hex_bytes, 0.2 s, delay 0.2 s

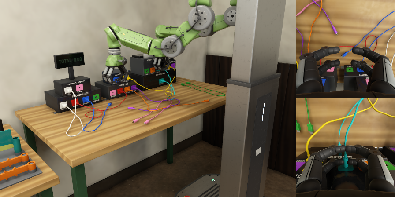R 85 355 1698, 1 100 0, -75 1 -66, 0, tips 19 -5 130, 18 5 129, -18 10 130, -18 -11 130. L -171 331 1287, 0 100 0, -75 0 -66, 27, tips 18 21 131, 18 -21 131, -18 -21 131, -18 21 131. Base. Camera 477, -1 31 95, 100 2 0

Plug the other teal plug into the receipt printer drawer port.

80C802811800800800FFF8008008008008008008008008008008008007F77FF804800800800C9F800800800800800800800800800800800800805800801
